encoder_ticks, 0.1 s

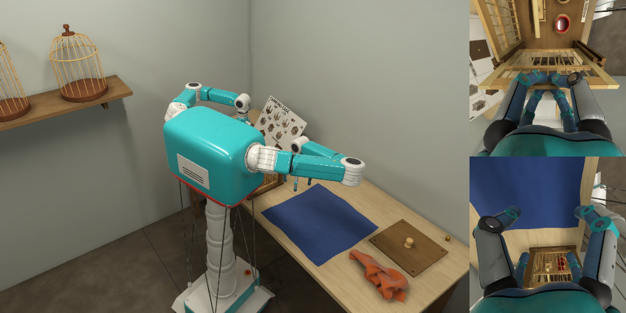R joints 55 73 -66 141 76 -84 -35, 287 -269 235, 1 -1 -100, -43 90 -1, 100, tips 0 -57 123, 56 0 123, 0 56 123, -56 0 123. L joints 71 50 -68 114 -98 90 -74, 401 171 265, 2 1 -100, -87 -48 -2, 8, tips 0 10 122, 10 0 122, 0 -11 122, -11 0 122. Torso joints 586. Base. Camera -884 -936 1353, 60 55 -59, 66 -75 -2
2675,2880,1300,3655,2913,1089,1645,100,0,-57,123,56,0,123,0,56,123,-56,0,123,2850,2620,1279,3349,933,3073,1207,8,0,10,122,10,0,122,0,-11,122,-11,0,122,586,0,0,2048

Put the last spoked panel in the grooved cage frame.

2675,2881,1300,3655,2913,1089,1645,100,0,-57,123,57,0,123,0,57,123,-56,0,123,2845,2617,1275,3346,925,3069,1205,0,0,-2,115,-11,0,108,0,10,109,10,0,109,586,0,0,2048
